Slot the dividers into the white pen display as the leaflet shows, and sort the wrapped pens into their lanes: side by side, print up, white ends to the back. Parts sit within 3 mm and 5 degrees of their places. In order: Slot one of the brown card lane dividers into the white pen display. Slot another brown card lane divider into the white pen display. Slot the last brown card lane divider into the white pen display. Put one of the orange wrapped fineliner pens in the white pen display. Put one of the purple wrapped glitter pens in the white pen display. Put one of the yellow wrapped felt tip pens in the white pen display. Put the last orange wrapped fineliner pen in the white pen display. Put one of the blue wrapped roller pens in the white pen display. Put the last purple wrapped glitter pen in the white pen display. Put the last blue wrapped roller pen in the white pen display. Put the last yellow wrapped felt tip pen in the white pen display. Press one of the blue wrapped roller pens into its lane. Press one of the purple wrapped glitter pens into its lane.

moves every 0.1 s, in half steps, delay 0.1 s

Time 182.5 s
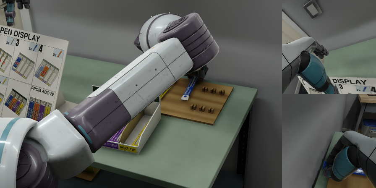C531 R538704619521586546590501457006t521538653i524575655m509554581e522620501 L394635602500600499491499400119t522514652i530370654m506370654e289622546

R497414495m500501498
R496404491
R493402490500496500500
R482408481500484500500
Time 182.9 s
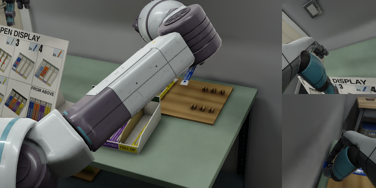C531 R537686617520586547591502458007t521538653i524575655m509555579e522612495 L394635602500600499491499400119t522514652i530370654m506370654e289622546

R467416469502468499500
R452434451504450499500
R435462438507432500500
R426488432508420502500
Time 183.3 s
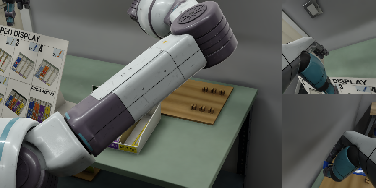C531 R527672609505585553599501489007t521538653i524575655m509555579e533608476 L394635602500600499491499400119t522514652i530370654m506370654e289622546

R422502432508416504500
R422504432509416506500
R421502435509416506500
R421502435507416507500
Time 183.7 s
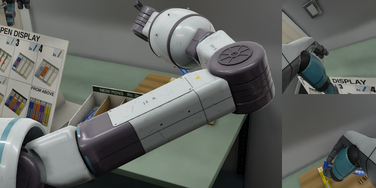C531 R510672595473582551589501545007t521538653i524575655m509555579e547624449 L394635602500600499491499400119t522514652i530370654m506370654e289622546

R424502438507416510500
R426502442505418511500
R431502446505422511500t503515496i502488496m500501499
R433500449504426512500
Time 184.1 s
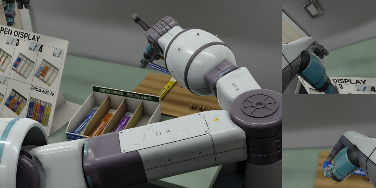C531 R496672583449579534557502582007t521538653i524575655m509555579e551637437 L394635602500600500491500400119t522514652i530370654m506370654e289622546

R434502450502428511500
R434502453501428512500
R431502453501426512500e498494526
R424500450499424513500
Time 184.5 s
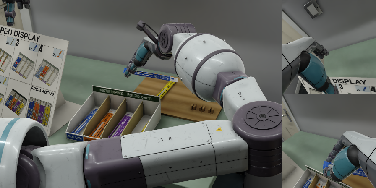C531 R479672570434575501503502600005t522539653i524574654m509556578e552641435 L394635602500600500491500400119t522514652i530370654m506370654e289622546

R419502446496420512500
R415500447495416511500
R412500446494416512500
R409500446492416510500
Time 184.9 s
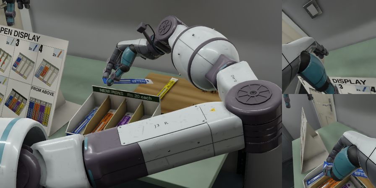C531 R463672557440571463449502586005t522540653i524574654m509556578e549633449 L394635602500600500491500400119t522514652i530370654m506370654e289622546

R412502446491420508500
R420500451491426508500
R437500461492442506500
R455502473493460505500
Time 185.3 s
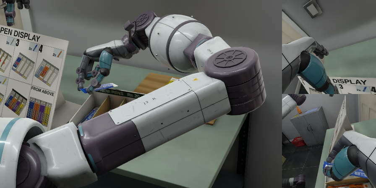C531 R448672545463567435414502551005t522540653i524574654m509556578e542625469 L394635602500600500491499400119t522514652i530370654m506370654e289622546

R475502485495476503500
R491502494e494504519
Re499504506
hold
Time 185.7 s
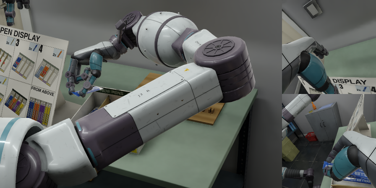C531 R445672543470565431409502542005t522540653i524574654m509556578e539625475 L394635602500600500491500400119t522514652i530370654m506370654e289622546

hold
R501514502500500500500
R502534503503498501500
R503552505503496501500
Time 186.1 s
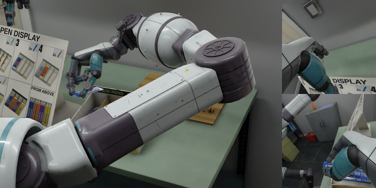C531 R445675543470565431409502541005t522540653i524574654m509556578e539626475 L394635602500600500491500400119t522514652i530370654m506370654e289622546

R505560507504496499500
R503564505
R501564502
R500556500
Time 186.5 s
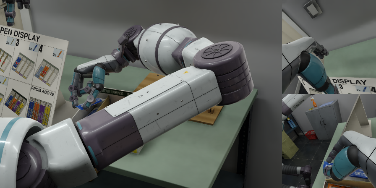C531 R446687545471567431408501540005t522540653i524574654m509556578e539630478 L394635602500600500491500400119t522514652i530370654m506370654e289622546

R501546502
R500534500
R500526500
R500516500
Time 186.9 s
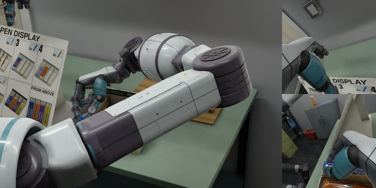C531 R446695545471567431408501540005t522540653i524574654m509556578e539632480 L394635602500600500491500400119t522514652i530370654m506370654e289622546

hold
hold
hold
R497496499
R497494499
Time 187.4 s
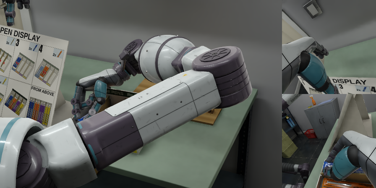C531 R446696545471567431408501540005t522540653i524574654m509556578e539632480 L394635602500600500491500400119t522514652i530370654m506370654e289622546

hold
hold
hold
Rt501507498i501494498
Rt501500500i500499500
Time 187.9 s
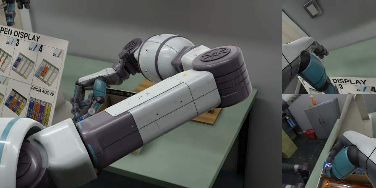C531 R445695545471567432408501540005t522539653i524574654m509556578e539632480 L394635602500600500491500400119t522514652i530370654m506370654e289622546

Rt500499500i500501500
hold
Rt500499500i500501500
Ri500501500
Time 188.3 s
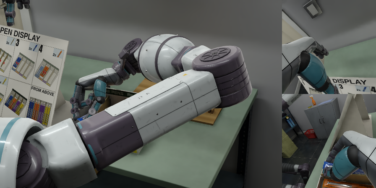C531 R445695545471567432408501540008t522538653i524576654m509556578e539632480 L394635602500600500491500400119t522514652i530370654m506370654e289622546

Rt500496500i499504500
hold
Ri500504500m500498503
Ri500503500m500499507
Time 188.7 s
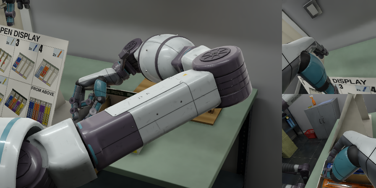C531 R445695545471567431408501540013t522534653i523580654m509555579e539632480 L394635602500600500491500400119t522514652i530370654m506370654e289622546

Rt500499500m500501509
Rt499500500m500500508
Ri499501500m500500503
Rt499500500m499500503
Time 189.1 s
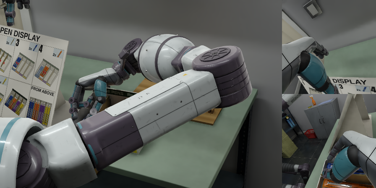C531 R445695545471567431408501540015t521534653i523582654m509555588e539632480 L394635602500600500491500400119t522514652i530370654m506370654e289622546

Rm499500503
R501486502t500503500i500498500m500500505
R502462503t500505500i500496500
R516440513506500498500m500500502
R539432532515502494500t500504500i500496500
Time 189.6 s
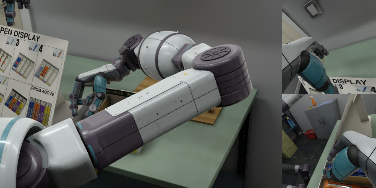C531 R446691545471567432408501540010t521537653i523580655m509555593e539631479 L394635602500600500491499400119t522514652i530370654m506370654e289622546

R564444551522504490500t500504500i501496500
R580468567525506487500i501496500
R588490571530504487500t500504500i501496500
R589498572531504486500t500504500i500496500
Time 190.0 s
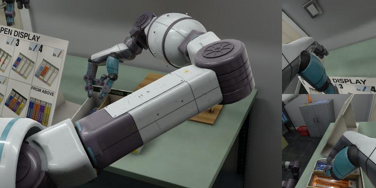C531 R461682558475581447410500543003t522542653i524575655m508555593e539626475 L394635602500600500491500400119t522514652i530370654m506370654e289622546

R589500572531504486500t500504500i500496500
R589498572530506484500t500504500i500496500
R590498571532506483500t500504500i501496500
R589498570532504483500t500504500i501496500
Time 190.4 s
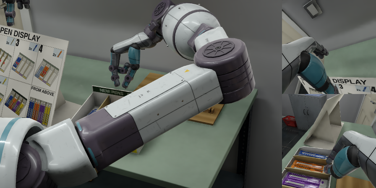C531 R479681574481592466412499547000t522546653i524570655m508555593e539626475 L394635602500600500491500400119t522514652i530370654m506370654e289622546

R588500571532504483500t500504500i501496500
R589502572532504483500t500504500i500496500
R586510569532504483500t500501499i500499499
R581526565530504484500t500506498i501493498m500500498
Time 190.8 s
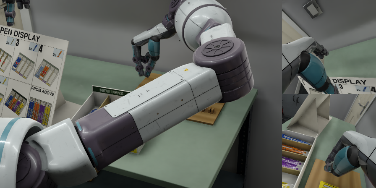C531 R498682590490599487413498549000t522549653i525567655m508555593e539626476 L394635602500600500491500400119t522514652i530370654m506370654e289622546

R566550554524504486500t500507498m500499496
R548574538516502489500t500504499i500496499
R526580521510502493500i500497499m500500496
R511568509m500500496
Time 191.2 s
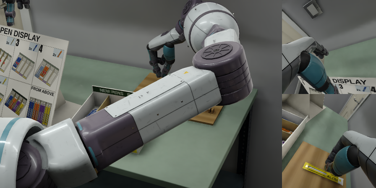C531 R508694599497600499414498551000t521550653i525566655m508554589e539630478 L394635602500600500491500400119t522514652i530370654m506370654e289622546

R501544502503500498500
Rt500503499m500500498
Ri500497499
R500500500
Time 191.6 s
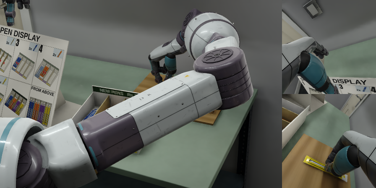C531 R508700599498600501414498551000t521550653i525566655m508554586e539632478 L394635602500600500491500400119t522514652i530370654m506370654e289622546

hold
Ri501498499
hold
R501504502
R502508503t500502499
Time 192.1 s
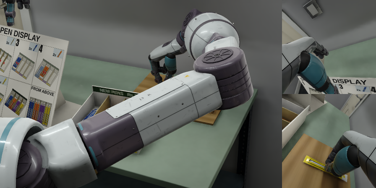C531 R508700599498600501414498551000t521550653i525567655m508554586e539632478 L394635602500600500491500400119t522514652i530370654m506370654e289622546

R503512505
R502512503
R501510502
R500508500
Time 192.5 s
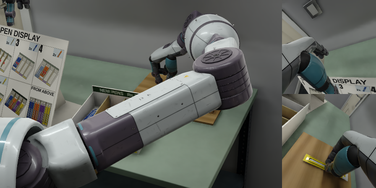C531 R509702600498600501414498551000t521550653i525567655m508554586e539633479 L394635602500600500491500400119t522514652i530370654m506370654e289622546

R500508500
R500508500
R500508500
R500500500
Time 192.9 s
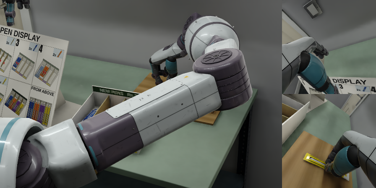C531 R509704600498600501414498551000t521550653i525567655m508554586e539634479 L394635602500600500491500400119t522514652i530370654m506370654e289622546

Rt500505499i500495499
Rt501506499
Rt501507498i501493498
Rt501506498i501495498
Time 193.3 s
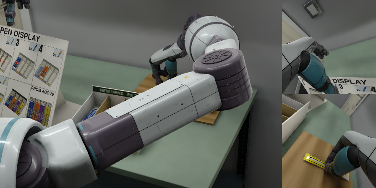C531 R509703600498600501414498551000t521551653i525566655m508554586e539633479 L394635602500600500491500400119t522514652i530370654m506370654e289622546

Rt501506498i501494498
Rt501507498i501493498m500500499
Rt500504499i500496499m500500497
R502502499t500502499i500498499
Rm500500499
Rt501506498i501495498m500500501
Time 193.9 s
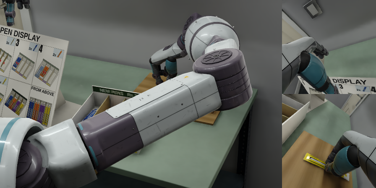C531 R509704600498600501414498551000t521550653i525567655m508554583e539634479 L394635602500600500491500400119t522514652i530370654m506370654e289622546

Rt501505499m500500502
R500502500m500500502
Rt501505499
R497502502500504500500m500500501
R490502507500512500500
R487502509500520500500
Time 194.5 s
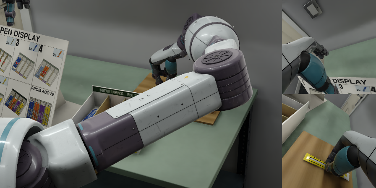C531 R508704600498600501416498554000t521551653i525566655m508554586e539633479 L394635602500600500491500400119t522514652i530370654m506370654e289622546

R484502511500526500500t501506498i501493498
R484502511500528500500t501507498m500500499
R481502511503528501500t501508498i501492498
R479502512503530501500i501493498m500501498
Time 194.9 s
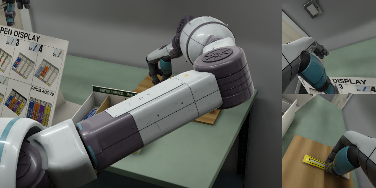C531 R505704602498600501426498567000t521550653i525566655m508554585e539631478 L394635602500600500491500400119t522514652i530370654m506370654e289622546

R477502513500534500500t501507498
R475502517500536500500t502506498i501495498
R475502517502538499500m500500501
R474502515502538499500t501506498
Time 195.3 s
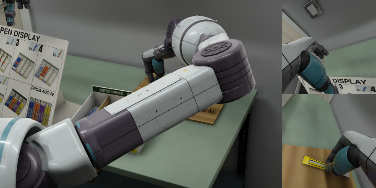C531 R500704605498600501447498585000t521550653i525566655m508555584e538625476 L394635602500600500491499400119t522514652i530370654m506370654e289622546

R474502515502538499500m500499502
R474502515502538499500
R474502515502536499500
R476502514500534500500
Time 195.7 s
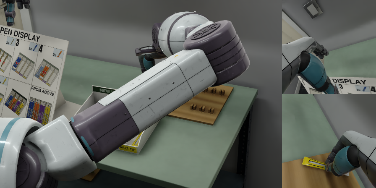C531 R495704608499600502471498596000t520550653i525566655m508554586e533613479 L394635602500600500491499400119t522514652i530370654m506370654e289622546

R479502515500532500500
R480502514500530500500e439422535
R482502512501528497500e441432534
R484502511501526497500e455454526
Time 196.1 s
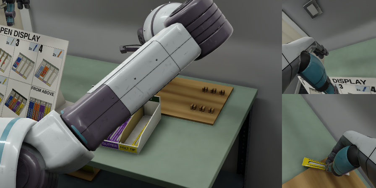C531 R491704611499600502492498600000t520550653i525566655m508554586e522599485 L394635602500600500491499400119t522514652i530370654m506370654e289622546

R485502510499524498500e472476519
R491502508500518500500e485490513
Re493496507
hold
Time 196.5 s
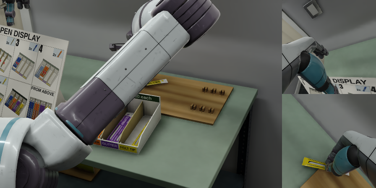C531 R489704612499600502504498600000t520550653i525566655m508554586e519597488 L394635602500600500491500400119t522514652i530370654m506370654e289622546

hold
R498500501
R498498501e507506495
R498496501e513514494
R497496499500498500500t501500499i500500499m500500502e517518493
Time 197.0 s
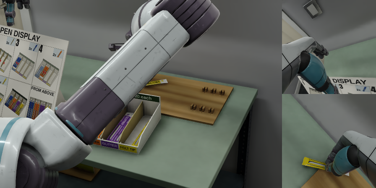C531 R488703612499600502504498600000t520551653i525566655m508554586e520598488 L394635602500600500491500400119t522514652i530370654m506370654e289622546

R494498499t501490500i499509500m500500505e515518494
R485498496500494500500t501483500i498516500m500500507e515518494
R475502493500490500500e515520494
R465500492502484499500e509512496
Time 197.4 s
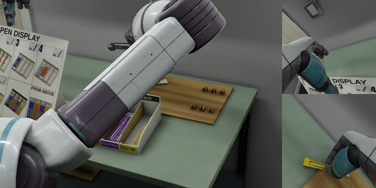C531 R487703612500600502501498600006t521539653i524577655m508554592e523601486 L394635602500600500491500400119t522514652i530370654m506370654e289622546

R460502491500482500500e504508499
R457500491500482500500e501504502
R459500490500484500500e501504502
R467502491500486500500
